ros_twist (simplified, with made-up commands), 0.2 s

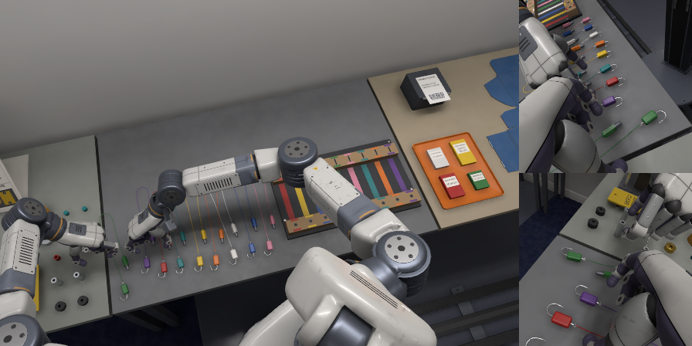R 501 155 866, -31 13 -94, 38 93 0, 42, tips 15 6 121, 15 83 117, 6 44 75, -10 40 67, -21 39 60. L 542 279 901, -28 15 -95, 37 93 3, 37, tips 15 -8 120, 16 -78 110, 6 -43 75, -10 -40 66, -22 -39 60. Base. Camera 77 97 1936, 36 -27 -89, -59 -81 0

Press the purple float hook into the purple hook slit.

right_twist: {linear: {x: -0.011, y: 0.024, z: -0.051}, angular: {x: 0.00, y: 0.00, z: 0.00}}
right_gripper: {position: 0.028}
right_thumb: {thumb_x: 0.006, thumb_y: 0.039, thumb_z: -0.049}
right_index: {index_x: 0.005, index_y: -0.038, index_z: -0.020}
right_middle: {middle_x: 0.000, middle_y: 0.000, middle_z: 0.000}
right_ring: {ring_x: 0.000, ring_y: 0.000, ring_z: 0.000}
right_little: {little_x: 0.000, little_y: 0.000, little_z: 0.000}
left_twist: {linear: {x: -0.003, y: 0.003, z: 0.000}, angular: {x: 0.00, y: -0.06, z: 0.00}}
left_gripper: {position: 0.024}
left_thumb: {thumb_x: 0.006, thumb_y: -0.033, thumb_z: -0.036}
left_index: {index_x: 0.005, index_y: 0.038, index_z: 0.002}
left_middle: {middle_x: 0.000, middle_y: 0.000, middle_z: 0.000}
left_ring: {ring_x: 0.000, ring_y: 0.000, ring_z: 0.000}
left_little: {little_x: 0.000, little_y: 0.000, little_z: 0.000}
cmd_vel: {linear: {x: 0.000, y: 0.000}, angular: {z: 0.00}}
